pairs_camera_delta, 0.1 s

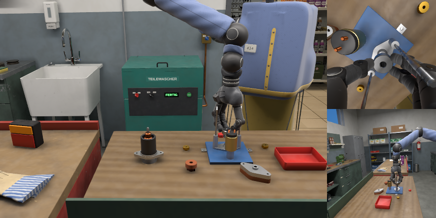R 255 77 1167, 2 94 34, -54 -28 80, 30, tips 0 -26 176, 15 27 178, -15 27 178. Base. Camera 578, -2 -94 -34

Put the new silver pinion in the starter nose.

position x=+0 y=+7 z=+3 grip=-15 thumb thumb_x=+0 thumb_y=+23 thumb_z=-9 index index_x=+0 index_y=-18 index_z=-6 middle middle_x=+0 middle_y=-19 middle_z=-6 | base forward=+0 left=+0 turn_left=+0.0
